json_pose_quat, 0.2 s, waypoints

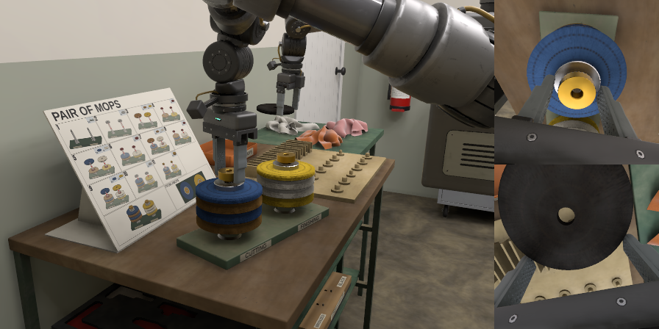R 607 -481 165, 8 -3 -100, -9 -100 3, 106. L 473 194 151, 0 0 -100, 90 -45 0, 52. Camera 93 913 405, 41 -87 -28, -90 -43 0
{"right": {"position": [0.607, -0.481, 0.165], "rotation": [0.014, 0.998, -0.042, 0.040], "gripper": 0.106}, "left": {"position": [0.473, 0.194, 0.151], "rotation": [0.002, 0.850, 0.526, 0.000], "gripper": 0.052}}

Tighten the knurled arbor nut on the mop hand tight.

{"right": {"position": [0.607, -0.481, 0.166], "gripper": 0.097}, "left": {"rotation": [0.001, 0.685, 0.729, 0.001]}}
